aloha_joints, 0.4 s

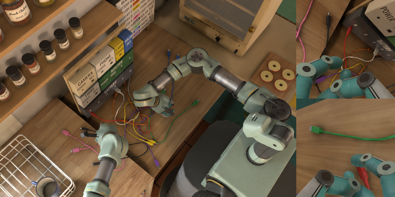R joints 87 10 -108 84 -131 138 148, 417 -125 42, -37 -52 -77, 44 63 -64, 29, tips 0 28 103, 14 9 147, -16 15 147. L joints 120 52 -123 123 -129 55 44, 545 206 195, 58 -25 -77, 71 -31 63, 21, tips 0 -28 100, 12 -7 146, -12 -7 147. Torso joints 385. Base. Camera 148 435 1333, 27 -36 -89, -77 -64 2
[2.091, 0.914, -2.152, 2.151, -2.252, 0.958, 0.772, 0.15, 0.000, -0.028, 0.100, 0.012, -0.007, 0.146, -0.012, -0.007, 0.147, 1.511, 0.168, -1.890, 1.473, -2.287, 2.416, 2.581, 0.20, 0.000, 0.028, 0.103, 0.014, 0.009, 0.147, -0.016, 0.015, 0.147, 0.385, 0.000, 0.000, 0.000]

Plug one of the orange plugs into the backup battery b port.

[2.040, 0.794, -2.115, 2.070, -2.261, 0.997, 0.844, 0.15, 0.000, -0.029, 0.102, 0.011, -0.007, 0.146, -0.012, -0.007, 0.147, 1.559, 0.161, -1.915, 1.525, -2.288, 2.416, 2.529, 0.21, 0.000, 0.028, 0.102, 0.018, 0.010, 0.146, -0.017, 0.011, 0.147, 0.385, 0.000, 0.000, 0.000]
